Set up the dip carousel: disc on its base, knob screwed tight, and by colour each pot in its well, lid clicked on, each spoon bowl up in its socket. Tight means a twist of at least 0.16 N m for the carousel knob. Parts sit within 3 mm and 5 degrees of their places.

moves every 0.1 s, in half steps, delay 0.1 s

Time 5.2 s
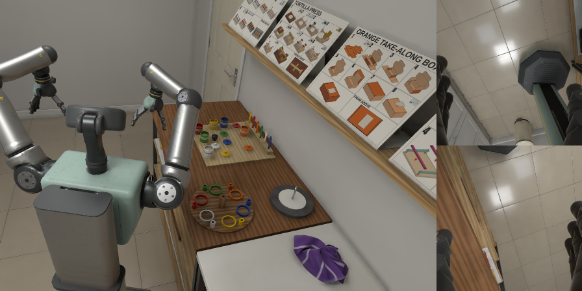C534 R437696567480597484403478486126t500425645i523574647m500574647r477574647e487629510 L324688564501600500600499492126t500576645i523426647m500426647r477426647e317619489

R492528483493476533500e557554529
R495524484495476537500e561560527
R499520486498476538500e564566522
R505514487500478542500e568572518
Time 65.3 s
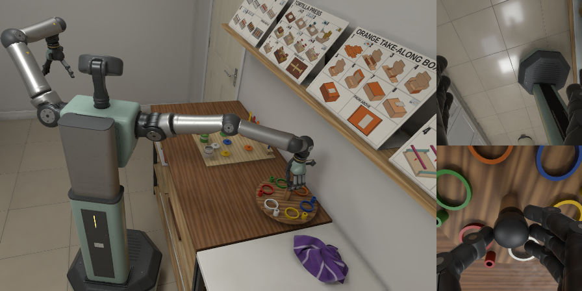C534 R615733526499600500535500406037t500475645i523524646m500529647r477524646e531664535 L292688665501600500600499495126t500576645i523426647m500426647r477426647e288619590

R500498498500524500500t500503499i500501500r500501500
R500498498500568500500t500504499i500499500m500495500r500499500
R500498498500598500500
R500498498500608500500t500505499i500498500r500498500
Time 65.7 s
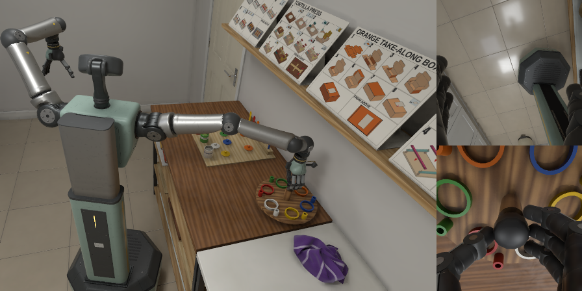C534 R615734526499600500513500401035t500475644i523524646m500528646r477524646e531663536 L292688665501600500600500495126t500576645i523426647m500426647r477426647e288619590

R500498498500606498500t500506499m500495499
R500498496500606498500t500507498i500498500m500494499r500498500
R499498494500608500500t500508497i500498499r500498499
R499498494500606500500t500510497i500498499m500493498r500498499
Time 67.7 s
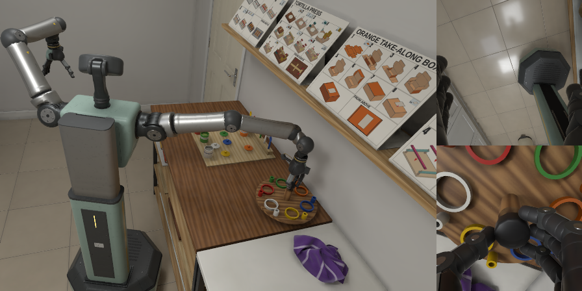C534 R615734525499600499573501568034t500477644i523519646m500529647r477518645e533665543 L292688665501600500600499495126t500576645i523426647m500426647r477426647e288619590

R496500500500606500500t500504499i500499500m500494499
R496500500500608500500t500499500i500499500m500499500
R498498500500584500500i500501500m500501500r500501500
R498500500500540500500m500501500
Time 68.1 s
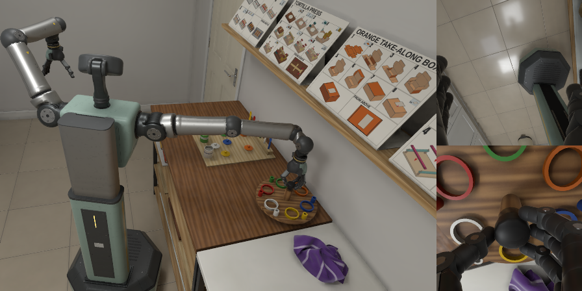C534 R614734526500600499600500493035t500476645i523519646m500529647r477518645e535674546 L292688665501600500600499495126t500576645i523426647m500426647r477426647e288619590

Rt500499500i500502500m500501500r500502500
Ri500502500m500501500r500502500
Rt500495500i500506500m500505500r500506500
Rt500491500i500510501m500506500r500510501
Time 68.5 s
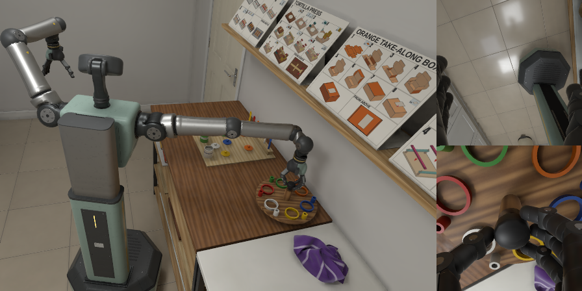C534 R614734526499600499597500476038t500475645i523521646m500531647r477520645e535675547 L292688665501600500600499495126t500576645i523426647m500426647r477426647e288619590

R498498496502472500500m500504499r500510501
R498496496502428500500t500496500m500500499
R498496496500400500500i500503500
R498496496500392500500m500498500r500502500
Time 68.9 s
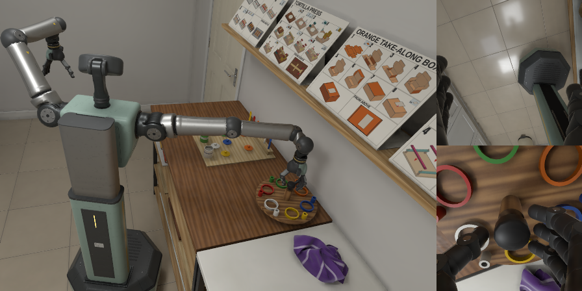C534 R615734526499600500600501501050t500467645i523530647m500535647r477529646e535674546 L292688665500600500600500495126t500576645i523426647m500426647r477426647e288619590

R498496496500392500500m500497500
R500498498500394500500
R500498498500392500500
R500498498500392500500
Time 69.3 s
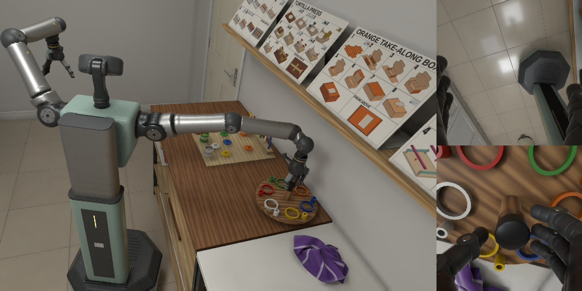C534 R615734526499600500568501574047t500467645i523531647m500532647r477531646e533666543 L292688665501600500600499495126t500576645i523426647m500426647r477426647e288619590

R500496498500394500500
R498496498500392500500
R498496498500392500500
R500498498502394500500
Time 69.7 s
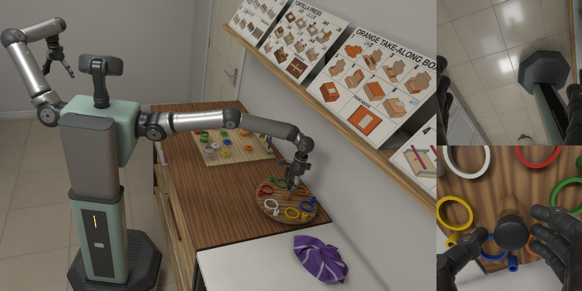C534 R615734526499600499492501600047t500467645i523531647m500532647r477531646e531659541 L292688665500600500600500495126t500576645i523426647m500426647r477426647e288619590

R500498500502394500500
R500498500500394498500
R498498498500394498500
R498498500502394500500
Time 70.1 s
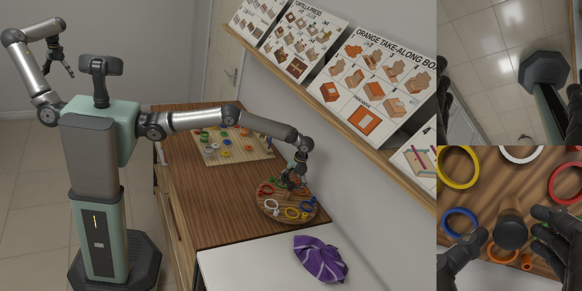C534 R615734526499600499422500562047t500467645i523531647m500532647r477531646e529655540 L292688665500600500600500495126t500576645i523426647m500426647r477426647e288619590

R498496500502394500500
R498498500500392500500
R498498498500392500500
R498498498500392500500
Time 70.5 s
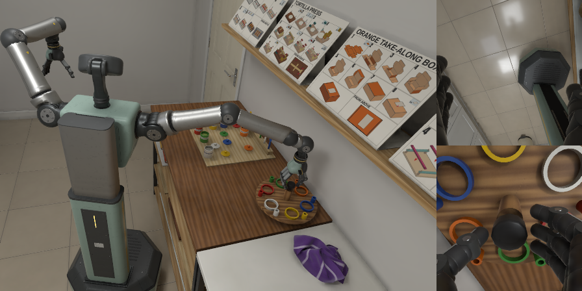C534 R615734526500600499401500486047t500467645i523531646m500532647r477531646e529654539 L292688665501600500600499495126t500576645i523426647m500426647r477426647e288619590

R496496500502394500500
R496498498502394500500e507524489
R496498498500394500500
R496498498500394500500
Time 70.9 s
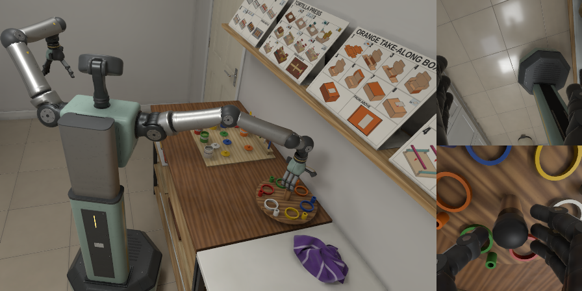C534 R615734526500600500443500418047t500467645i523531646m500532647r477531646e530657538 L292688665501600500600499495126t500576645i523426647m500426647r477426647e288619590

R496498498500394500500t500503500i500496500m500496500r500497500
R496498498502394502500t500504500i500495500m500495500r500496500
R496498498502420502500t500504500i500495500m500495500r500496500
R498498498500464500500t500504500i500495500m500495500r500496500
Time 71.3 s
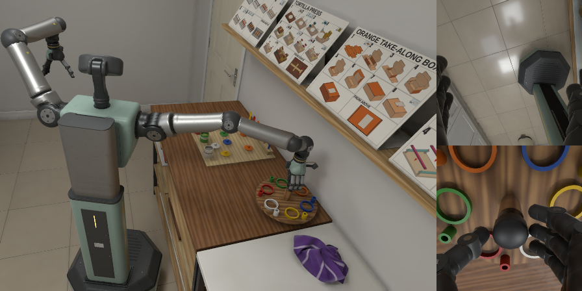C534 R615734526499600500520500402042t500469645i523529647m500529647r477529646e531663535 L292688665501600500600499495126t500576645i523426647m500426647r477426647e288619590

R498498498t500504500i500495500m500501500r500496500
Rt500504500m500501500r500496500
Rt500500501i500501500m500499500r500501500
Rt500503499i500499500m500496499r500499500
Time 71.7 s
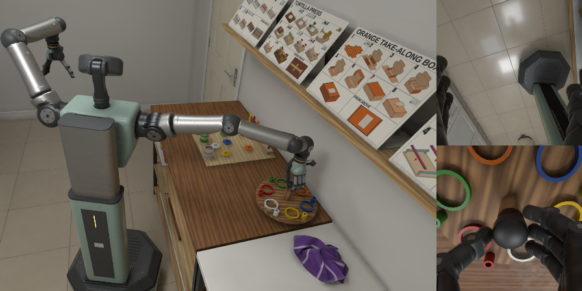C534 R615734526499600499536500407038t500473645i523523646m500529647r477525646e531664535 L292688665501600500600499495126t500576645i523426647m500426647r477426647e288619590

R498498498502512500500t500507498i500497499m500493499r500498499
R498498498502550500500t500508498
R498498498500588500500t500505498m500495499
R498498498498604500500t500506499i500498500m500493499r500498500
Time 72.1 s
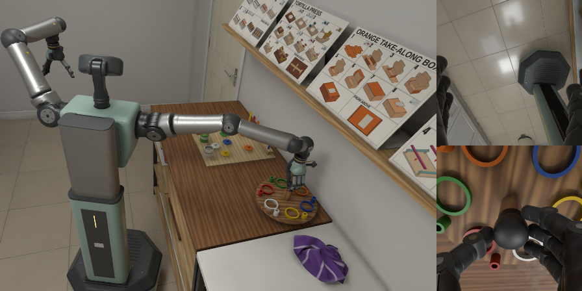C534 R615734526499600500520500402035t500475644i523521646m500528647r477523646e531663535 L292688665500600500600500495126t500576645i523426647m500426647r477426647e288619590

R500498498500608498500t500507498i500498500m500492499r500497500
R500498498500608498500t500508498i500498500
R498498496500608500500t500509498i500498500r500498500
R498498496500608500500t500510498i500498500m500491498r500498500
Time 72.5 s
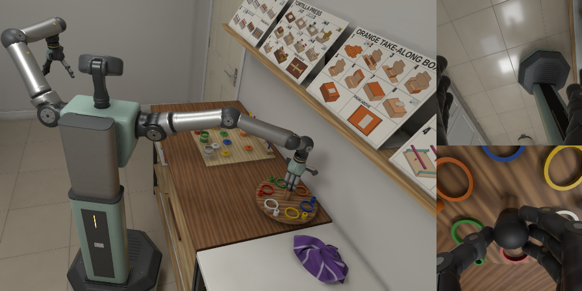C534 R615734527500600500443500418034t500475644i523519646m500527647r477521645e530657538 L292688665500600500600500495126t500576645i523426647m500426647r477426647e288619590

R498498496500608500500t500510497m500491498
R498498496500608500500
R495498494500606500500
R495498494500608500500
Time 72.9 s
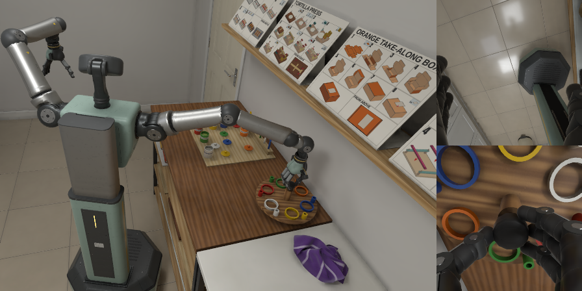C534 R616734526500600500401500486034t500475645i523518646m500527647r477519645e529654539 L292688665500600500600500495126t500576645i523426647m500426647r477426647e288619590

R495498494498606500500
R496498496498606500500
R494498497500608500500
R494498497500608500500
